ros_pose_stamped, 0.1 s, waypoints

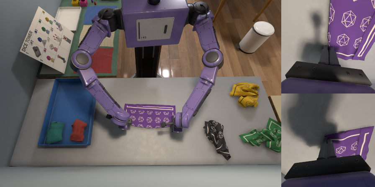R 551 -211 795, -6 5 -100, -99 13 7, 2. L 593 85 795, -7 -6 -100, -99 14 6, 7. Base. Camera 784 -126 1757, -42 2 -91, 9 100 -1
right_pose: {position: {x: 0.5510, y: -0.2114, z: 0.7946}, orientation: {x: 0.657, y: -0.753, z: -0.037, w: 0.008}}
right_gripper: {position: 0.0024}
left_pose: {position: {x: 0.5930, y: 0.0852, z: 0.7948}, orientation: {x: 0.656, y: -0.753, z: -0.002, w: 0.046}}
left_gripper: {position: 0.0069}
base: {forward: 0.0000, left: 0.0000, turn_left: 0.000}

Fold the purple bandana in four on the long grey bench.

right_pose: {position: {x: 0.5490, y: -0.2112, z: 0.7946}, orientation: {x: 0.657, y: -0.753, z: -0.038, w: 0.010}}
right_gripper: {position: 0.0014}
left_pose: {position: {x: 0.5910, y: 0.0853, z: 0.7948}, orientation: {x: 0.657, y: -0.752, z: -0.002, w: 0.049}}
left_gripper: {position: 0.0077}
